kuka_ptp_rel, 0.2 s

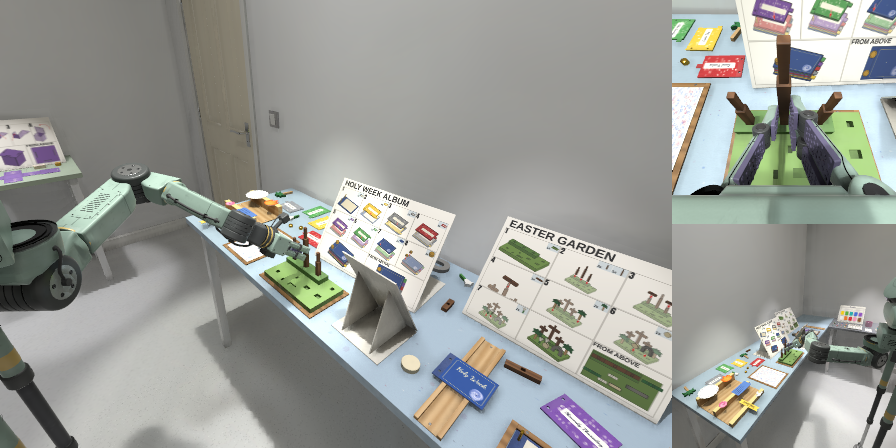R joints -50 103 93 123 -47 -70 94, 813 -85 903, 78 0 -63, -1 -100 0, 13. Torso joints 616. Base. Camera 308 -764 1439, 62 64 -46, 73 -69 2

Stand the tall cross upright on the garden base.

PTP_REL {A1 0.07, A2 -0.32, A3 0.42, A4 0.03, A5 0.56, A6 0.04, A7 -0.21}
GRIP(0.0)
